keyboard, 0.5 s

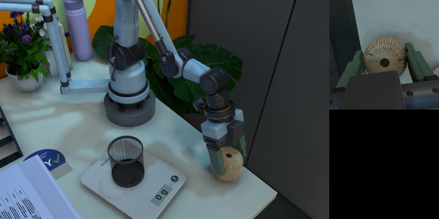R 166 605 482, 26 92 -28, -74 0 -68, 71. Camera 1414, 1 67 74, 100 -1 0

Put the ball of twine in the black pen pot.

> a34 r67 s2 e9 x3
